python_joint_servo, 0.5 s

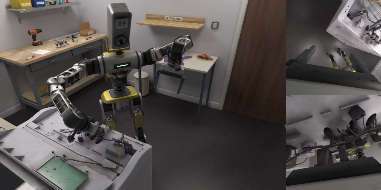R joints 95 42 -104 58 -47 100 -110, 483 -252 61, -40 46 -79, -80 -60 5, 29. L joints 125 32 -107 77 -53 85 -169, 503 127 238, 7 -28 -96, -53 -82 20, 110. Torso joints 467. Base. Camera 1273 -297 726, -80 30 -52, 36 93 -2
right.servo_j([1.663, 0.726, -1.815, 1.012, -0.819, 1.739, -1.913])
right.gripper.move(0.029)
left.servo_j([2.180, 0.562, -1.873, 1.352, -0.930, 1.477, -2.943])
left.gripper.move(0.110)
torso.move(0.467)
base.move(0.000, 0.000, 0.000)

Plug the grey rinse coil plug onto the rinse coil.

right.servo_j([1.804, 0.834, -1.826, 1.255, -0.953, 1.686, -1.791])
